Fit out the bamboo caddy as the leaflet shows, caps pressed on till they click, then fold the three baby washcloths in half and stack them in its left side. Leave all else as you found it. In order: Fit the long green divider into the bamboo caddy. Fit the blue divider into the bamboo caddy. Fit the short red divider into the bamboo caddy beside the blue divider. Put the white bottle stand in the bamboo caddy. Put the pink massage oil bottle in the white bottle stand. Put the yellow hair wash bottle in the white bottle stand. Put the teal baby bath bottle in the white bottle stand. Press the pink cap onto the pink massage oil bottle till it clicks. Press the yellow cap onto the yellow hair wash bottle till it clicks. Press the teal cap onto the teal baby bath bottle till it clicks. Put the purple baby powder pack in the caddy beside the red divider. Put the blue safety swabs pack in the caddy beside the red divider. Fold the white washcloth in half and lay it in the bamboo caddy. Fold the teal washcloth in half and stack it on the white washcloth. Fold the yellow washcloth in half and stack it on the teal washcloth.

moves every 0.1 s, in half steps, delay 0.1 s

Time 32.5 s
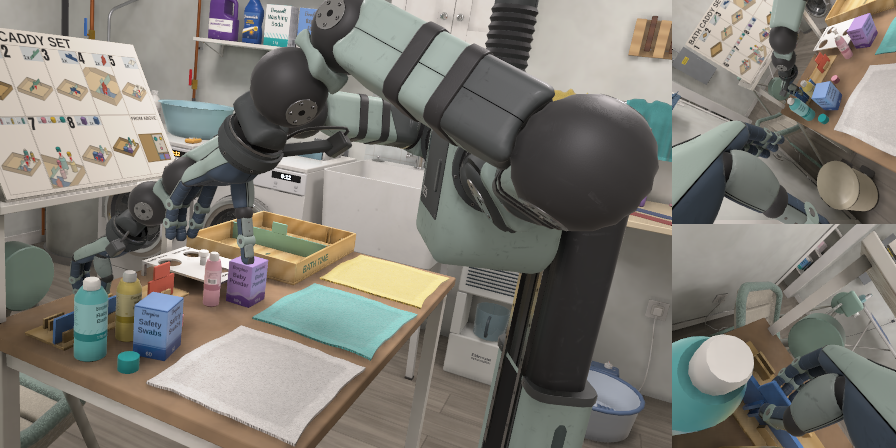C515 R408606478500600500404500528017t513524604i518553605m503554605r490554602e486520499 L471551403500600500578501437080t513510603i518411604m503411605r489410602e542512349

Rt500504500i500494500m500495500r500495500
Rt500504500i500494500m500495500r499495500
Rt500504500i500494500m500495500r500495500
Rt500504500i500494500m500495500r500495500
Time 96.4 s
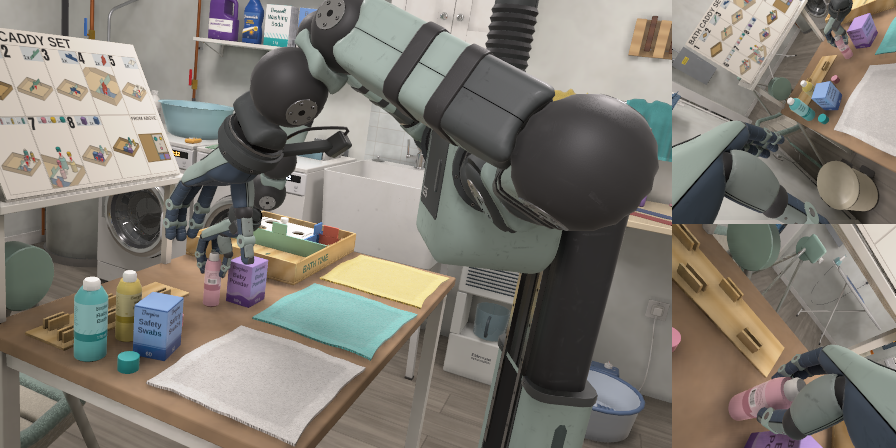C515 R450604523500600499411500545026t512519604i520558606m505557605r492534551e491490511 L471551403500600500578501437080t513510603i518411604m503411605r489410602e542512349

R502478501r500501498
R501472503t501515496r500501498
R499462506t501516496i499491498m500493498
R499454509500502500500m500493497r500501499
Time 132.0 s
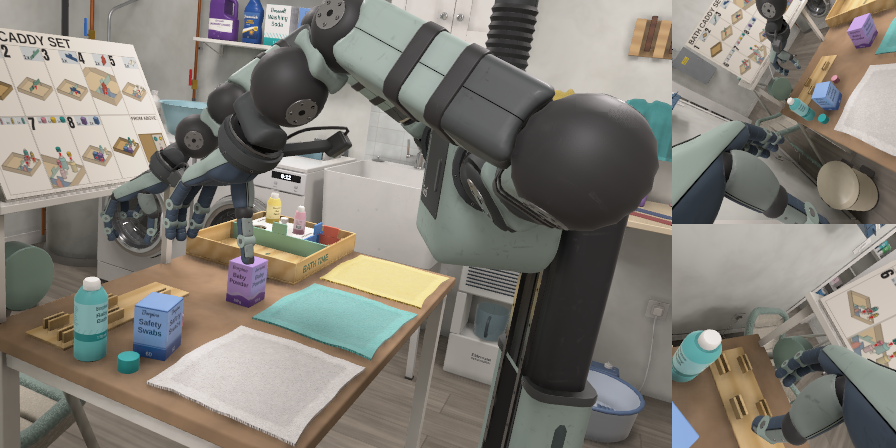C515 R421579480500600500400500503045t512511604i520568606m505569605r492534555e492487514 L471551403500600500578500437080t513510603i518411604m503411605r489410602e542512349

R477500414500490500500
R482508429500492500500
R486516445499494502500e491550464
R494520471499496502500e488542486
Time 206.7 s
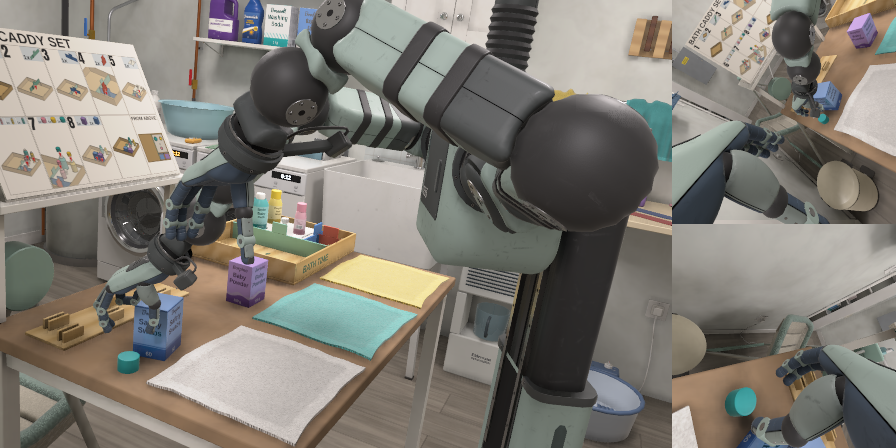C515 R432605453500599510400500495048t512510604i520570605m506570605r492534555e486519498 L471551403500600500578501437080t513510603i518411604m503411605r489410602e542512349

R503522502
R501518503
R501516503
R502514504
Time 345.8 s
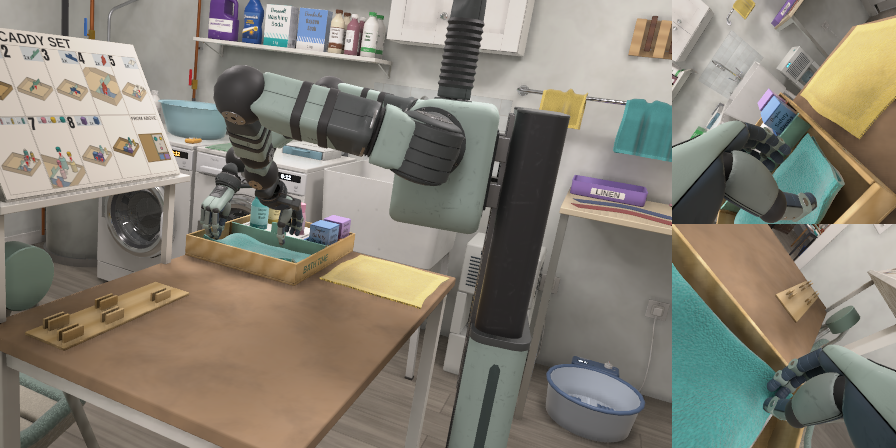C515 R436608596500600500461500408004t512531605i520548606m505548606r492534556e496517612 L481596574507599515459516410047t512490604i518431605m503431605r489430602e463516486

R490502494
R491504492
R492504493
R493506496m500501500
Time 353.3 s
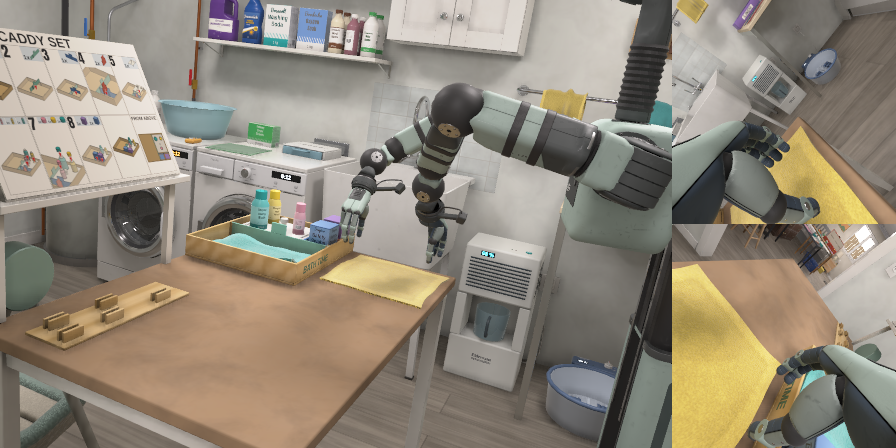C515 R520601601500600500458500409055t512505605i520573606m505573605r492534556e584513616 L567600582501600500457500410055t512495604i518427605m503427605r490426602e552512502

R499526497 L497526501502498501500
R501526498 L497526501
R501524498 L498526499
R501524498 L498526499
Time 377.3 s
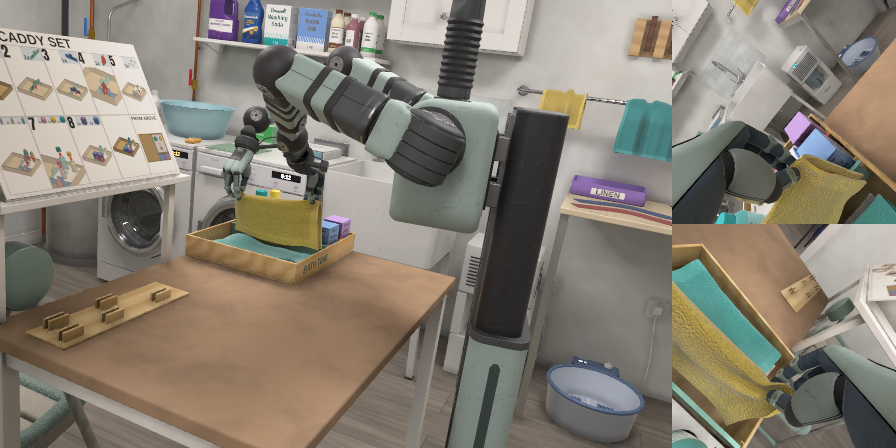C515 R444587619505599512459514410000t515538602i519551605m501545602r492536547e503498615 L492580603505599513459514410000t513463602i517450605m503450605r490456602e474506512

R502500497503502499500 L500500496
R501504494 L500502496503500499500
R499506490503500499500 L500506493
R497510489505500499500 L500508493504500498500
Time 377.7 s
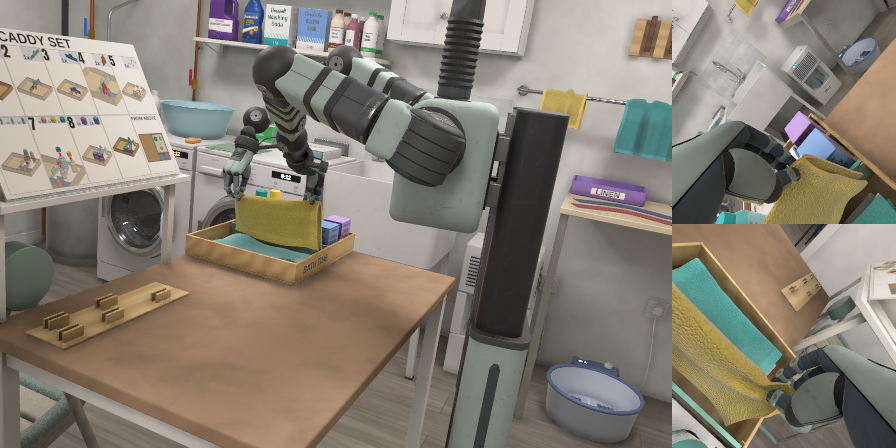C515 R444587618506599513458515410000t515538602i519551605m501545602r492536547e502498615 L491581603505599513459514410000t513463602i517450605m503450605r490456602e473506511

R498510487505500499500 L500510493
R498510485505500499500 L499512490503502499500
R496510486505500499500 L496510486503502499500
R496510486505500499500 L496508484504500498500
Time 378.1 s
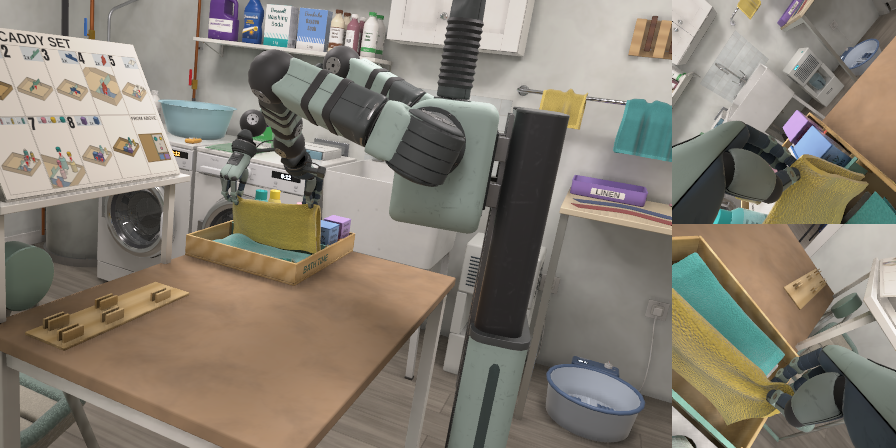C515 R443590616507598517459518411000t515538602i519551605m501544602r492536547e501498612 L491583602507599515459516410000t513463602i517450605m503450605r490456602e472508510

R496508484505500499500 L494508483
R496506484504500498500 L495508481503500499500
R496504484504500498500 L495506481503500499500
R498504485 L495506481
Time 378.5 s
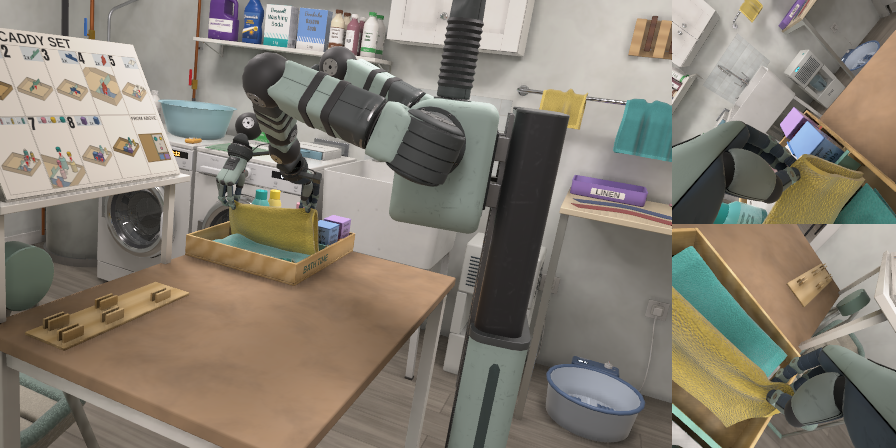C515 R442592613508598520459522411000t515538602i519550605m501544602r492536547e499499609 L489585599508598517459519411000t513463602i517450605m503450605r490456602e470510507

R498504485504500500500 L495506481503500499500e489512479
R498506485505500499500 L495506481e489514479
R496506484 L493506480
R496506484503500499500 L495508481
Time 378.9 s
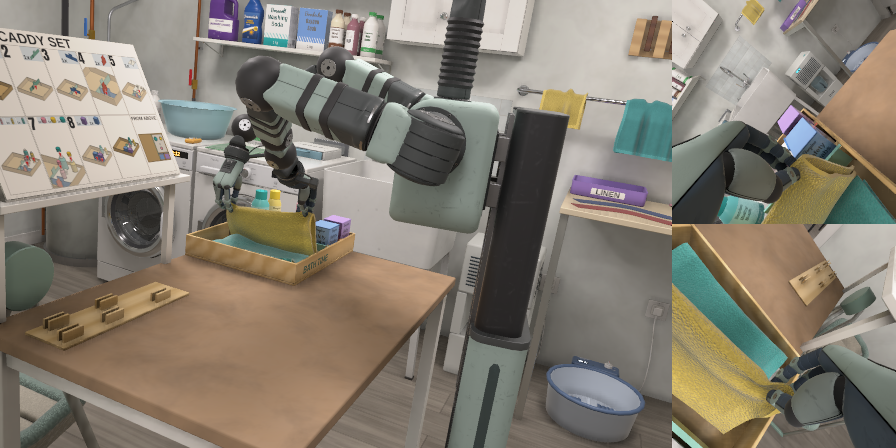C515 R441593611510597523460525412000t515538602i519550605m501544602r492536547e497500605 L488587595508598519459521411000t513463602i517450605m503450605r490456602e468511503

R496504486505500499500 L495508481
R498504487505500499500 L495508481
R498506485505500499500 L494510483
R498508485504500498500 L496510484
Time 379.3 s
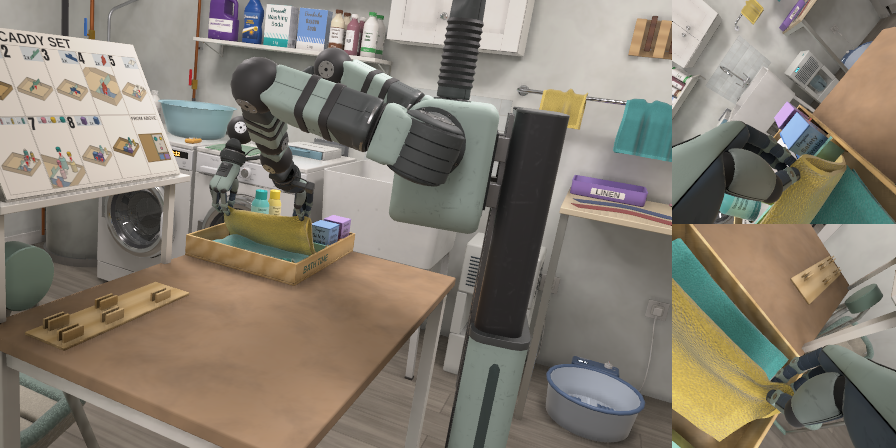C515 R440595608511596526460528413000t515538602i519550605m501544602r492536547e496501603 L486589591508598519459520411000t513463602i517450605m503450605r490456602e467512500

R496506486504500498500 L496510484
R498506487505500499500 L496510484
R498506487505500499500 L494510483
R496506486 L495510481
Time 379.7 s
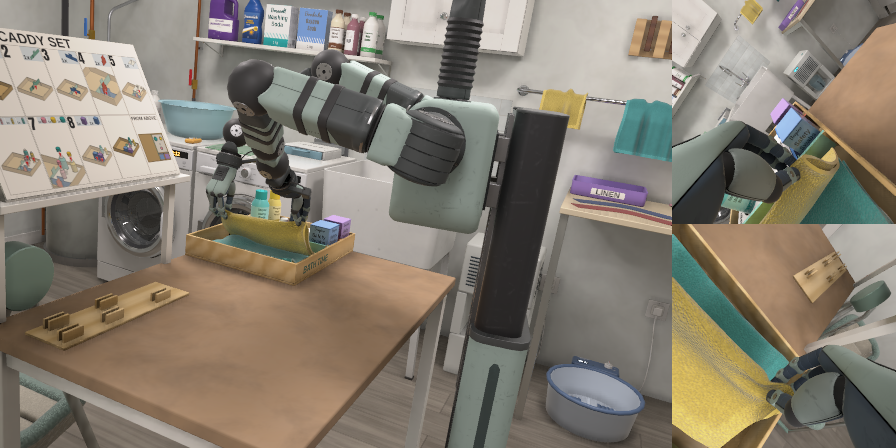C515 R439597606512595529460531414000t515538602i519550605m502544602r492536547e495502600 L485592588508598519459520411000t513463602i517450605m503450605r490456602e466513497

R496506486505500499500 L497510482
R498506487 L496510484501500498500
R498506487505500499500 L496512484
R496508486 L496512484
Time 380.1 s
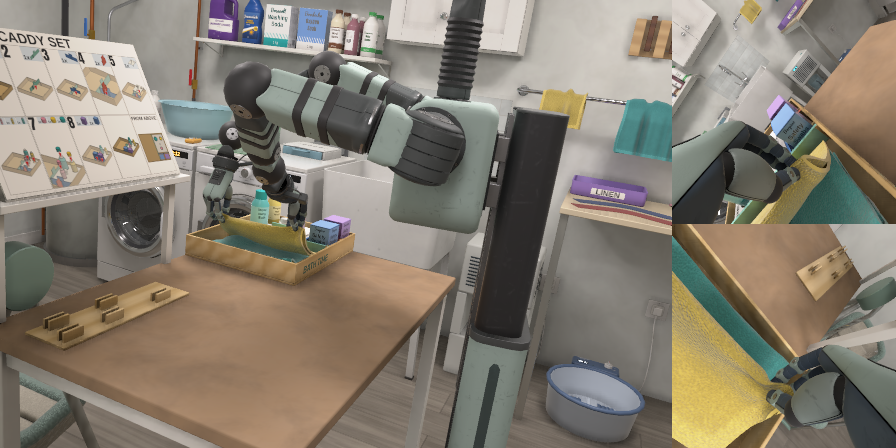C515 R438599603513594532461535415000t515538602i519550605m502544602r492536547e493503597 L484594585508598519459521411000t513463602i517450605m503450605r490456602e465514495

R498508487503500499500 L495512485
R500506488503500499500 L496512486
R499506490504500498500 L496512486
R497508489504500498500 L496514486
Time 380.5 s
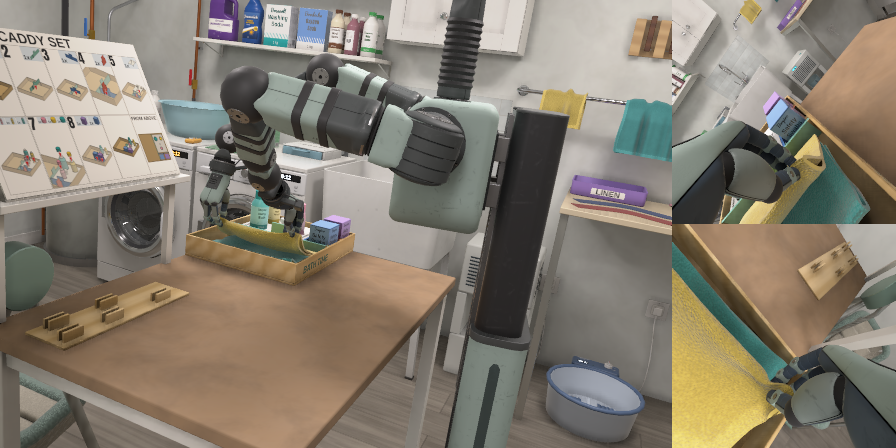C515 R437601601514593534461537416000t515538602i519550605m502544602r492536547e492505595 L482597582509598519459521411000t513463602i517450605m503450605r490456602e464516493

R498508487504500500500 L496514486
R499508490504500500500 L496514486
R499506490 L498514485
R499506490503500499500 L496512486
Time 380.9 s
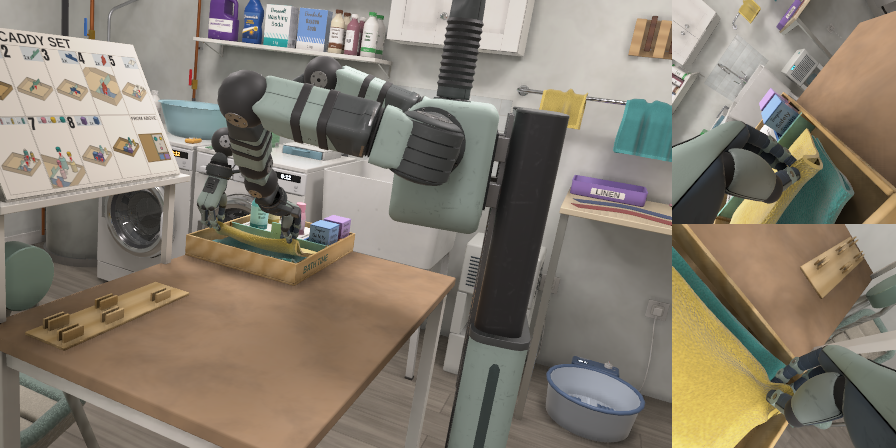C515 R436603599515592537462540417000t515538602i519550605m502544602r492536547e491506592 L481600579509598519459521411000t513463602i517450605m503450605r490456602e464518491

R499506490503500499500 L495512488
R499506490503500499500 L497510489
R500504493503500499500 L499508490
R500502496 L500506493
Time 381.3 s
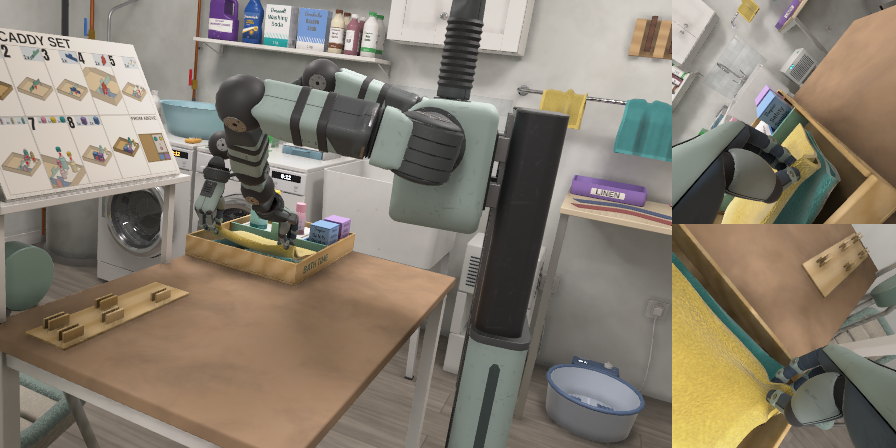C515 R435604597516591538462542417000t515538602i519550605m502544602r492536547e491508591 L480603576509598519459521411000t513463602i517450605m503450605r490456602e463519490

R502502497
L501500498
hold
hold
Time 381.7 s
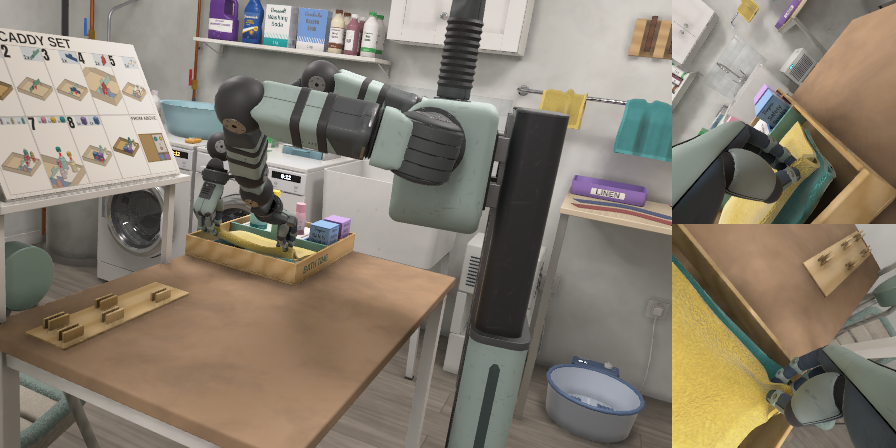C515 R435605597516591539462542418000t515538602i519550605m502544602r492536547e490509590 L480604576509598519459521411000t513463602i517450605m503450605r490456602e463520489

R503496499t502524486i498483493m503490495 Lt504475485i500520491m501509496r500498500
R501492498t500512494i499489496m503495498r500499503 Lt502487494i500513495m500506498r500497500
R500490496t497493502i499501500m502505502r500498506 L502494497t500506501i501500499m500498500r500493500
R499488490t496491502i498500500m502506502r500499506 L502488497t500509502i501500500m499500500
R499484486t495487502i499504500m502510502r500499505 L502484497t500513503i501496500m500496500r500493500
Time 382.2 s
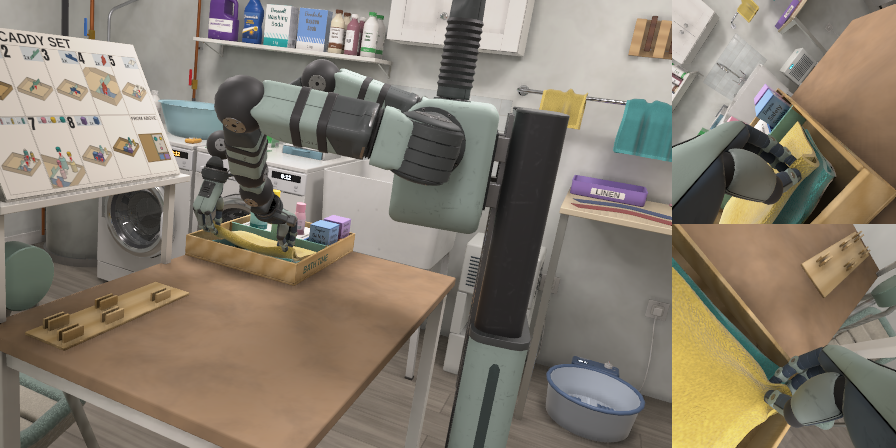C515 R435604596516591539462542418002t516534603i520551605m504546604r492535551e491508590 L480604575509598519459521411003t513465602i517450605m503449605r490452602e463520489

R499480486t496491502i499501500m502506502r500499503 L502480497t500509502i500497500m500499500r500497500
R500474488t499493501i500504500m501505501 L500472496t500507501i500495500m500496500r500495500
R501470491t500499500i500501500m500501500 L499468497t500501500i500499500m500499500r500499500e500486488
R500466496t501497500i500505500m499504500 L501466498t500503500i500497500m500496500r500496500
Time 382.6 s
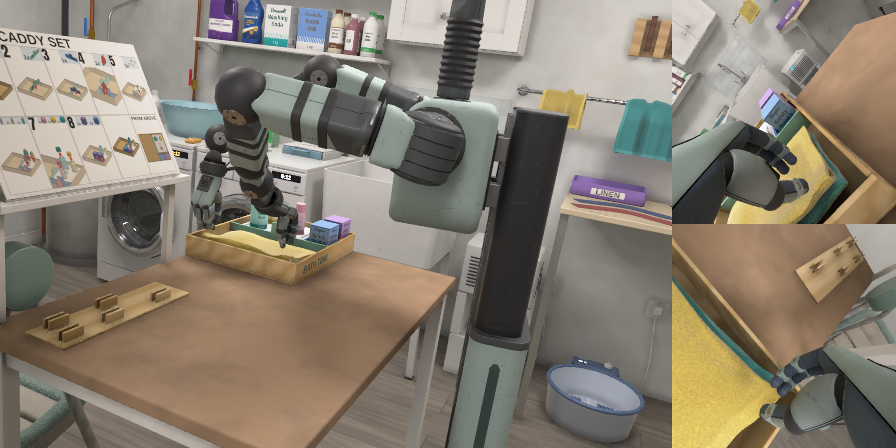C515 R434599594516591539462542418019t512523605i520554605m506555606r492534555e491506588 L479599575509598519459521411017t513476605i518446605m503446605r490446602e463516488

R500466496t501494500i500507500m499507500 L503466499t500505500i500494500m500494500r500494500
R503478499t500491500i500510500m500510500 L503478499t500509500i500491500m500491500r500490500
Rt500489500i500511500m500511500 Lt500511500i500489500m500489500r500490500
Rt500488500i500511500m500511500 Lt500512500i500489500m500489500r500489500
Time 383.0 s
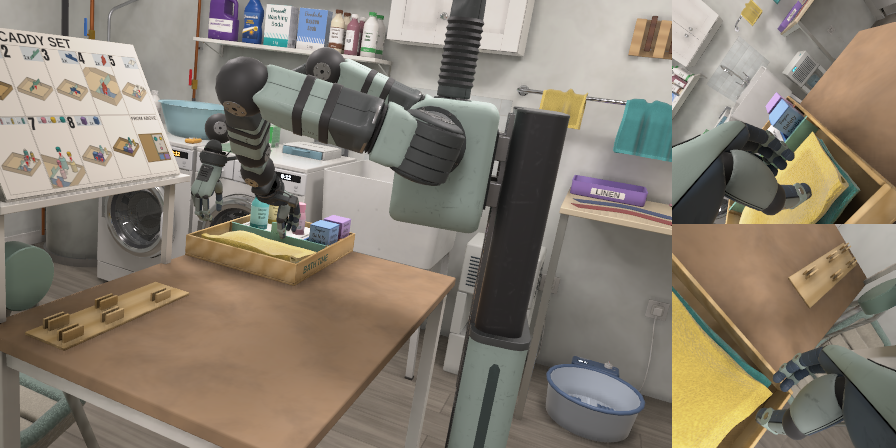C515 R434594593516591539462542418033t513517605i520563605m505563606r492533555e492502588 L479593575509598519459521411031t513482605i518439605m503439605r490438602e464513486

R501500498i500508500m500508500 L502498501i500491500m500491500r500491500
Li500495500
hold
hold
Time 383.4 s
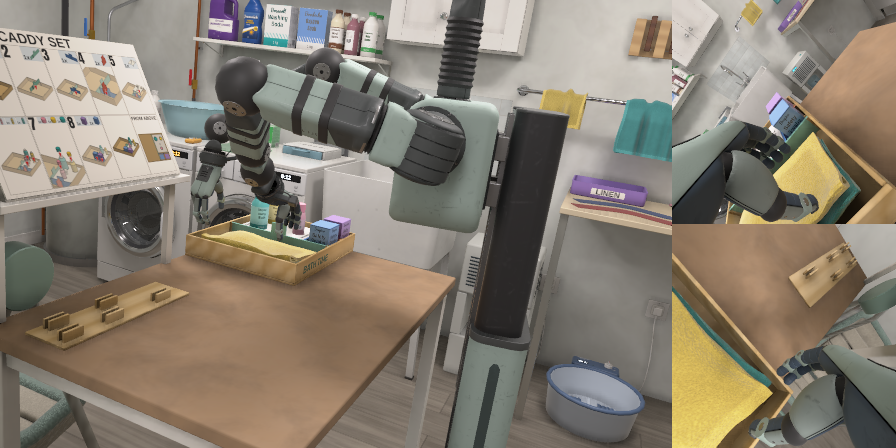C515 R434594593516591539462542418053t513507605i520572605m505572606r492533555e492502588 L479593575509598519459521411051t513492605i518429605m503428605r489428602e464512486

hold
R503498499
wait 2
R510496499497500501500t500498500i500502500m500501500 L508498498499500502500t500502500i500499500m500499500r500499500
R517494499494500503500m500502500 L512494495498500503500i500498500
R523492500491500504500t500497500i500503500m500503500 L518492492496500502500t500504500i500497500m500497500r500497500
R527490502487500506500 L522490490494500503500t500502500i500498500m500498500r500498500
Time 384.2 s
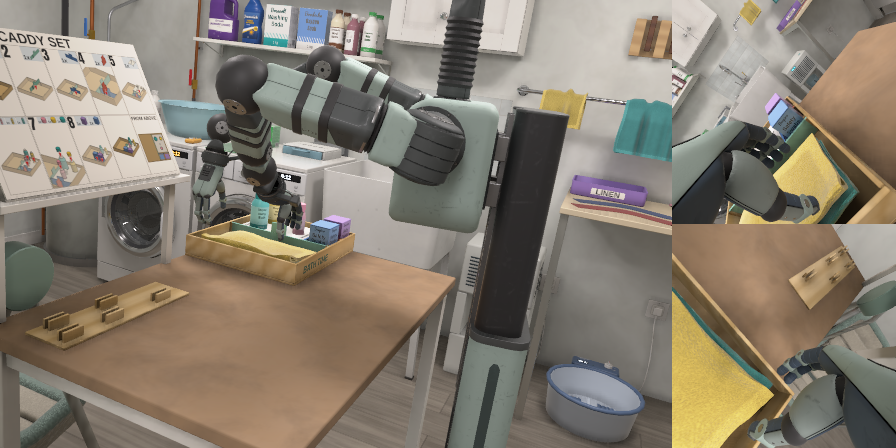C515 R435594593515592537462540417055t513505605i520573605m505573606r492533555e493500588 L480593574508598518459520411053t513494605i518428605m503428605r489427602e464511486

R531488502483500506500t500496500i500504500m500504500 L526490487492500505500t500504500i500496500m500495500r500496500
R534486502483500506500t500498500i500502500m500502500 L526488487492498505500t500502500i500498500m500498500r500498500
R532484498484502507500t500495500i500504500m500504500 L527484486492498502500t500505500i500495500m500495500r500495500
R531482495484504507500t500497500i500502500 L525482485492496502500t500503500i500498500m500498500r500498500
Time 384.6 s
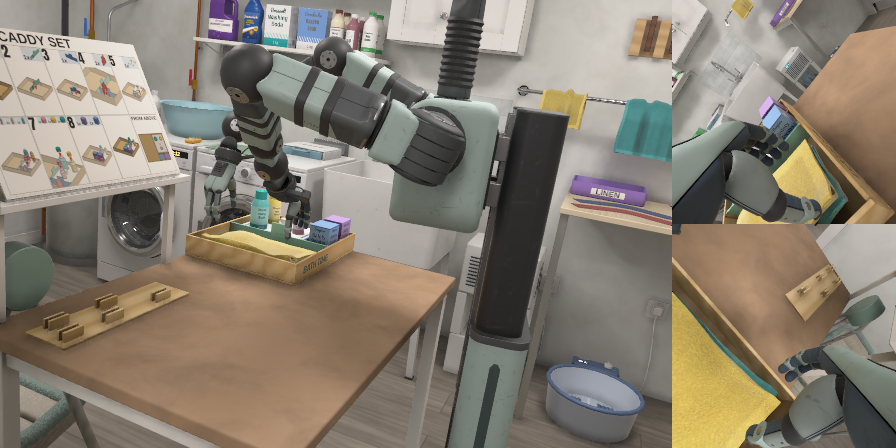C515 R441591593511596526460528413062t513502605i520577605m505577606r492533555e496494593 L485591572505599513459514410061t513497605i518424605m503423605r489423603e465507486

R528478496485504505500t500495500i500505500m500505500 L522480483494494503500t500505500i500495500m500495500r500495500
R525476496488506505500t500498500i500503500m500503500 L520476482494492503500t500502500i500498500m500498500r500498500
R524474495490506506500t500496500i500505500m500505500 L520476482494492503500t500505500i500495500m500495500r500495500
R524474495490506506500i500502500m500503500 L520476482495494501500t500502500i500498500m500498500r500497500
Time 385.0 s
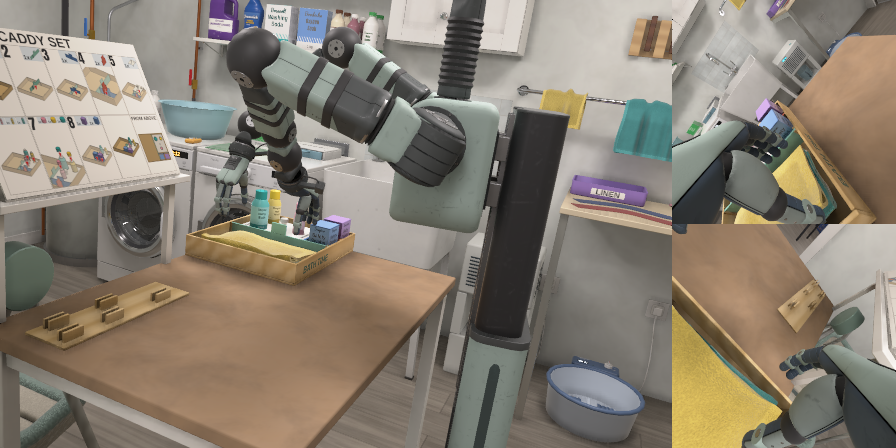C515 R447587592507599515456517412072t512497605i520582605m506581606r492533555e500488597 L490587569503600508463508408070t512502605i518419605m503419605r489419603e467500486

R522474494487506506500t500496499i500504499m500505499 L520476482495492501500t500505499i500495500m501495500r500495499
R522476494487506506500i500502500m500502500 L520478482494492503500t500502500i500498500m501497500r500498499
R521476496490506506500t500496499i500504499m500504500 L517480482494494503500t500505499i500496499m500495500r500495500
R520478498491506504500t500499500i500500501m500501500 L516480484495494501500t500501500i500499500m500498500r500498500e508484491
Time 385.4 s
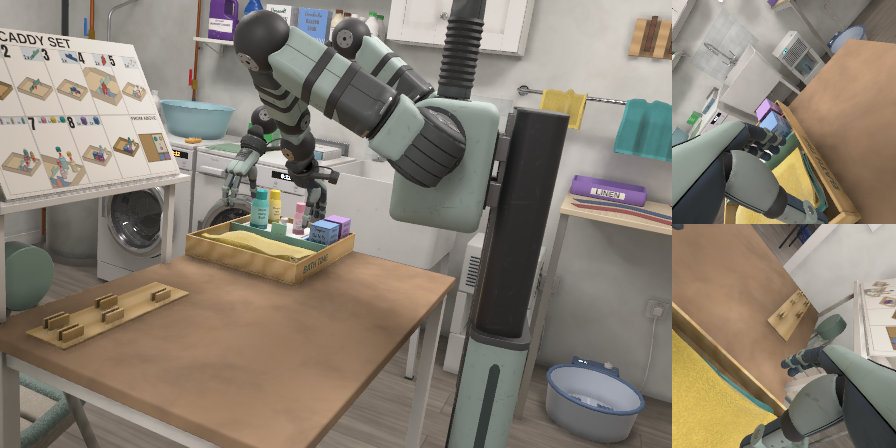C515 R451582591503600506451507413080t512493604i520586605m506586605r492533555e505483600 L494582565500600504468504405080t512507604i518414605m504415605r489414602e470494484

R516484496494504503500t500497499i500501499m500503499 L513484487496494500500t500503499i500495499m500497500r500496500
R512488495495502501500m500502500 L511488490497496501500m500498500
R506492497497502501500i500503499
hold
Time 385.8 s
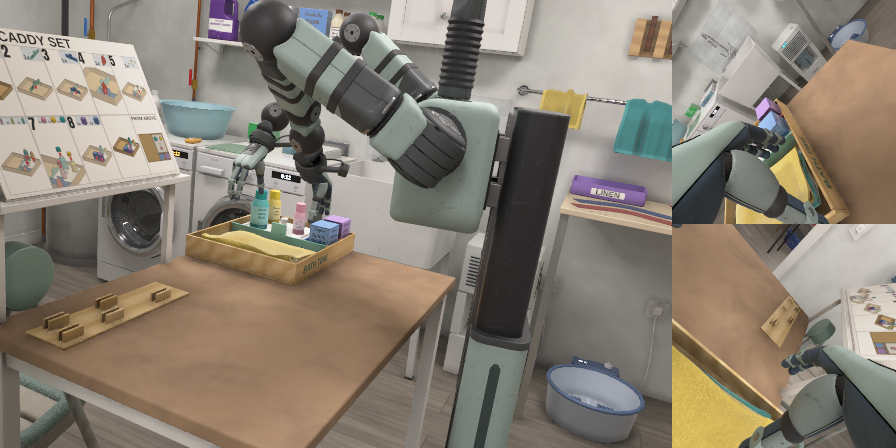C515 R454578590501600501448501414081t512490603i520587604m506589605r492533555e508480602 L497578562500600500472500404080t512510604i518412605m503411605r489410602e472490483

L501500498
hold
hold
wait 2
B495500500
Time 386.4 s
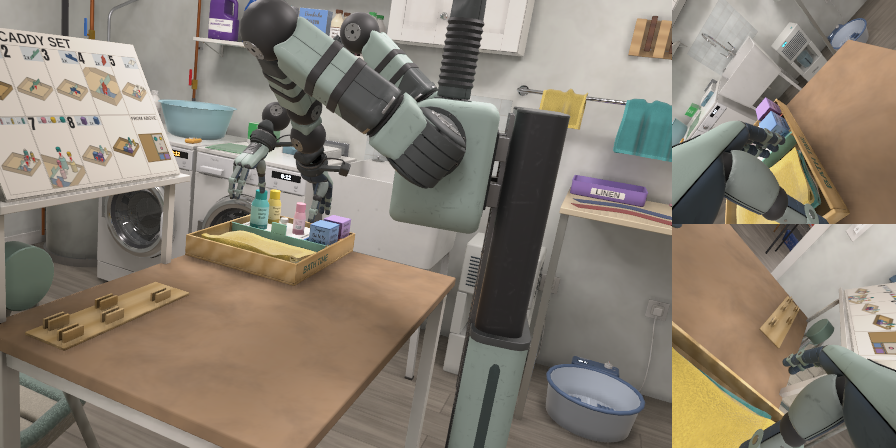C515 R454578590501600500448501415081t512489603i520589604m506590605r492533555e509480602 L497578562500600500472500404080t512510603i518412605m503411605r489410602e472490483

R501498498 B485500500
B472500500
B461500500
B452500500
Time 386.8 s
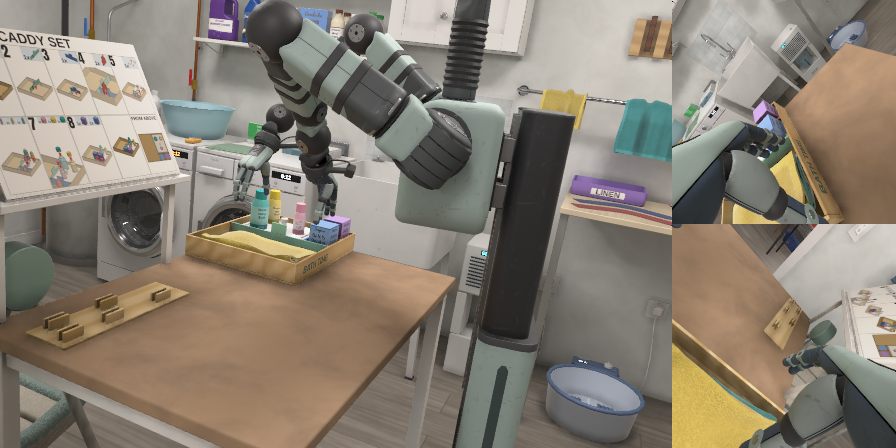C515 R459579589501600500448501415081t512489603i520589604m506590605r492533555e515479601 L501579561500600500472500404080t512510603i518412605m503411605r489410602e478490482

B445500500
B439500500
B436500500
B436500500
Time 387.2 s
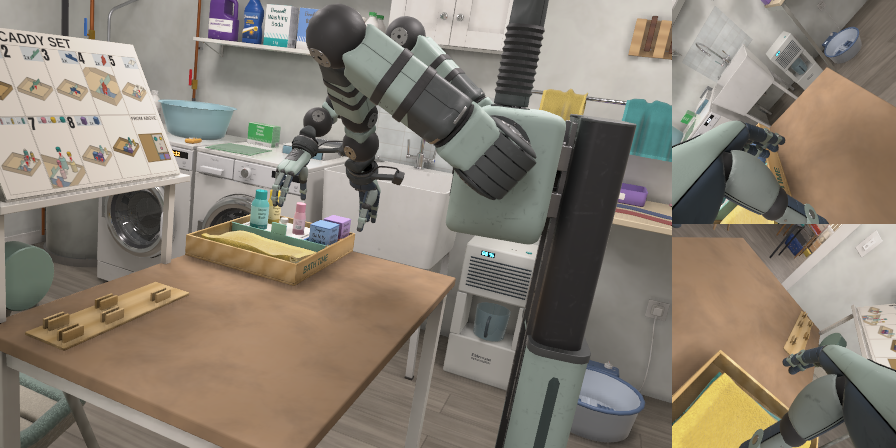C515 R483578583501600500448501415081t512489603i520589604m506590605r492533555e538479595 L526578555499600500472500404080t512510603i518412605m503411605r489410602e501490476

B437500500
B440500500
B446500500
B454500500
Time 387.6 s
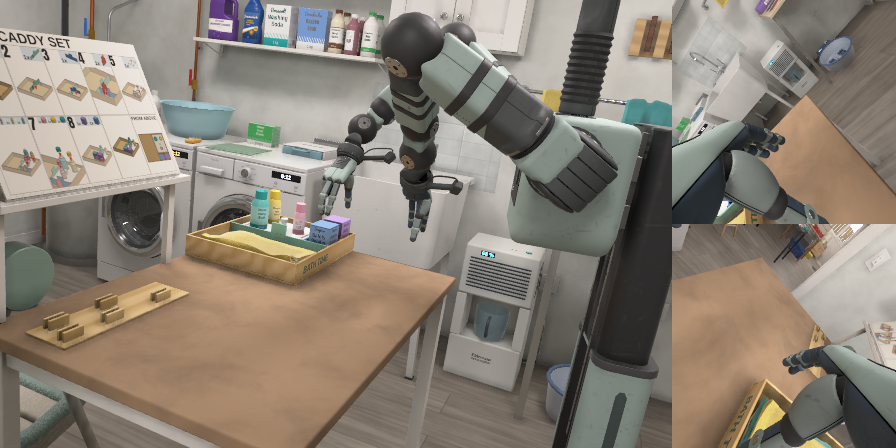C515 R510578576501600500448501415081t512489603i520589604m506590605r492533555e564480588 L553578548499600500472500404080t512510603i518412605m503411605r489410602e527490469

B463500500
B474500500
B485500500
hold
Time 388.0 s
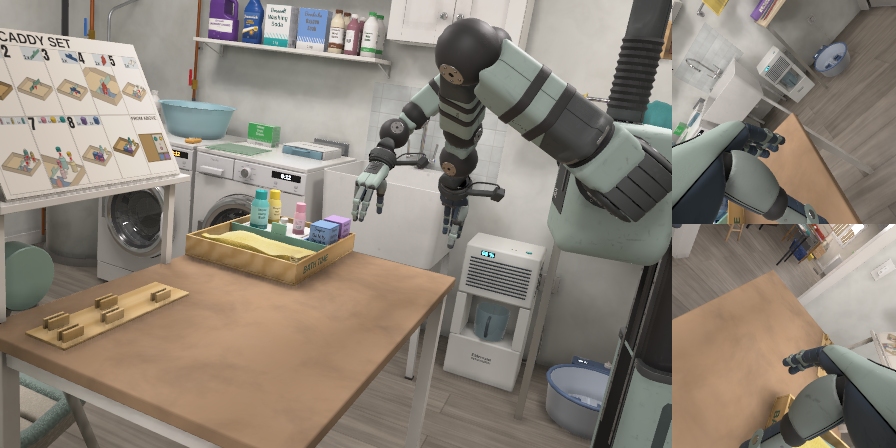C515 R527578572501600500448501415081t512489603i520589604m506590605r492533555e580480585 L569578544499600500472500404080t512510603i518412605m503411605r489410602e543490465

hold
hold
hold
hold
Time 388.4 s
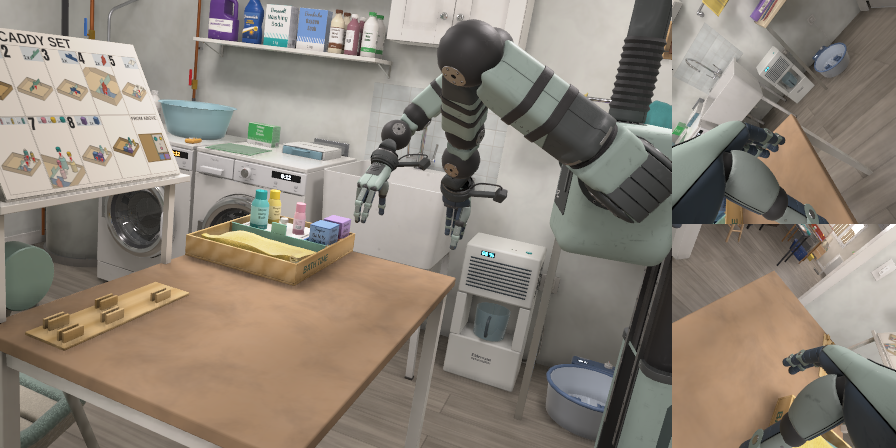C515 R527578572501600500448501415081t512489603i520589604m506590605r492533555e581480584 L569578544500600500472500404080t512510603i518412605m503411605r489410602e545490465

hold
hold
hold
hold
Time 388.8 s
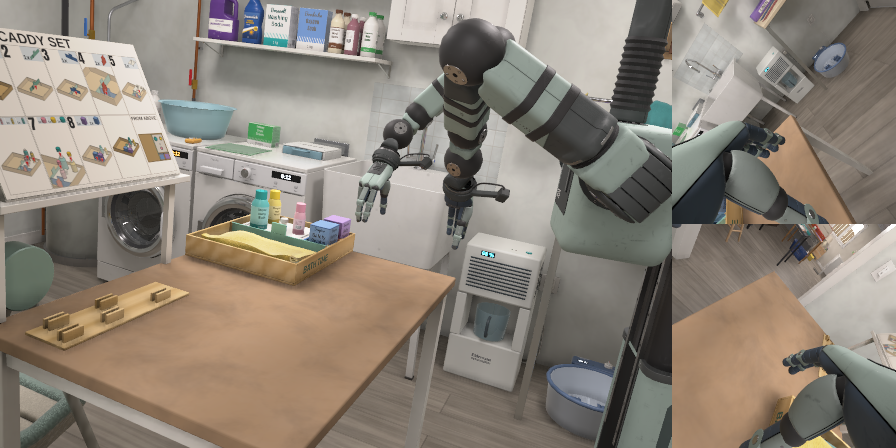C515 R528578572501600500448501415081t512489603i520589604m506590605r492533555e582480584 L570578544499600500472500404080t512510603i518412605m503411605r489410602e545490465

hold
L504498498
hold
hold
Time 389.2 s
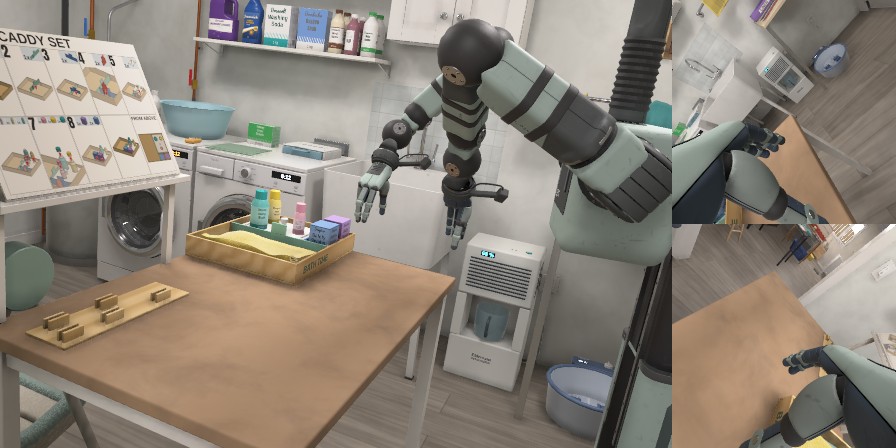C515 R527578572501600500448501415081t512489603i520589604m506590605r492533555e582480584 L570578544500600500472500404080t512510603i518412605m503411605r489410602e545490465

hold
hold
hold
hold
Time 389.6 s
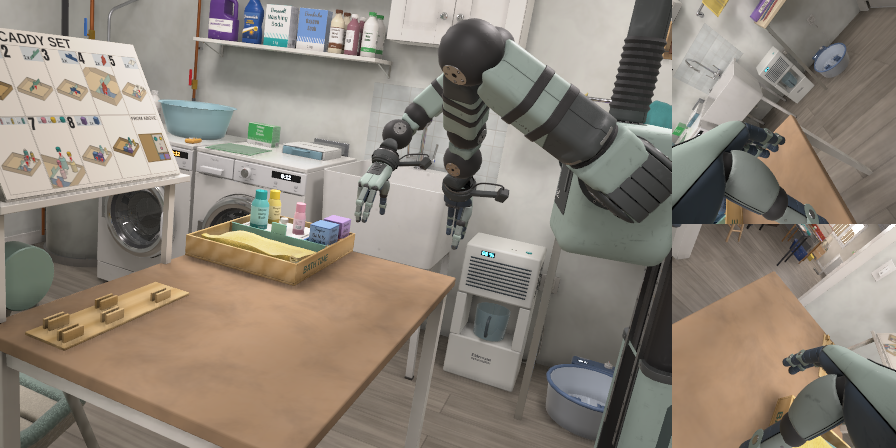C515 R527578572501600500448501415081t512489603i520589604m506590605r492533555e582480584 L570578544500600500472500404080t512510603i518412605m503411605r489410602e545490465

hold
hold
hold
hold
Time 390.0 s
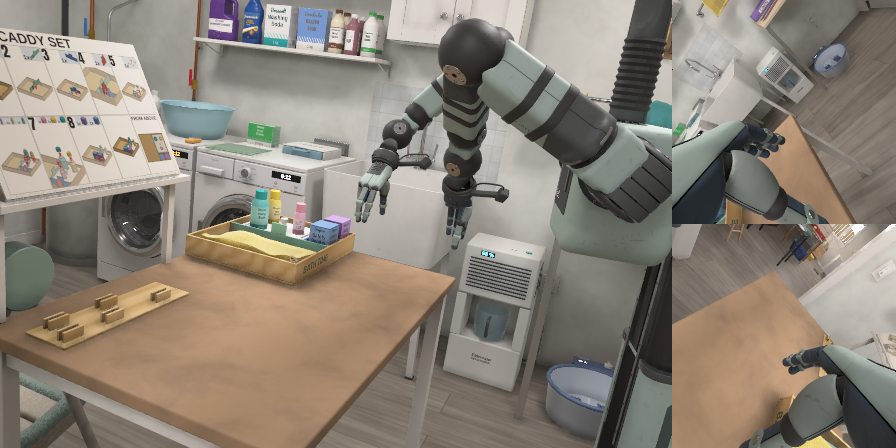C515 R527578572501600500448501415081t512489603i520589604m506590605r492533555e582480584 L570578544500600500472500404080t512510603i518412605m503411605r489410602e545490465

done
